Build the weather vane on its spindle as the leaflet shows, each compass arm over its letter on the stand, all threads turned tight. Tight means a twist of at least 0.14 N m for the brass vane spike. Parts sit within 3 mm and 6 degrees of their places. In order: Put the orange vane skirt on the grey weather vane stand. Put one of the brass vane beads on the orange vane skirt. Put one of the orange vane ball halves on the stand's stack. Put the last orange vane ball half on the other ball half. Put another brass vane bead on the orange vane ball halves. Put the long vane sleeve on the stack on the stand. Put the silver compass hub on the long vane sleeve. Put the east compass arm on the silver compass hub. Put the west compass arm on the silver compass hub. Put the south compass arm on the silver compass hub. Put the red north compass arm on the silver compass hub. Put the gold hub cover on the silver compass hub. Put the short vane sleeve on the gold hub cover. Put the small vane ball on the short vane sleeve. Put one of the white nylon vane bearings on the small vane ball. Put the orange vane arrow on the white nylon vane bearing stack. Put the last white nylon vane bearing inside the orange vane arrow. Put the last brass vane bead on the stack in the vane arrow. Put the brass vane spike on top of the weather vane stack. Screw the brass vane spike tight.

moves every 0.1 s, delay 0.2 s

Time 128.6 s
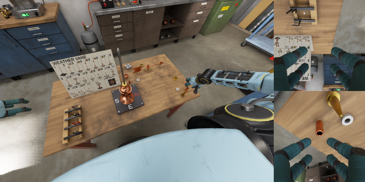C557 R610645356513590542405500530027t519478631i519522631m481522631r481478631e621547276 L371593284483587547406500466043t518529631i519470631m481471631r481529631e384543181

R498519501519500495500t500501500i500498500m500499500r500501500
R499518501514500497500t500505498i500493498m500494498r500506498
R499516502t500501500i500499500m500499500r500501500
R500510501504500499500t500501500m500499500
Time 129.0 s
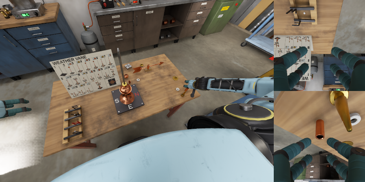C557 R610651357519579558405501530027t519478631i519521631m481522631r481478631e620550278 L371593284483587547406500466043t518529631i519470631m481471631r481529631e384543181

Rt500499501
R500501499
Rt500505500i500495500m500496500r500504500
hold
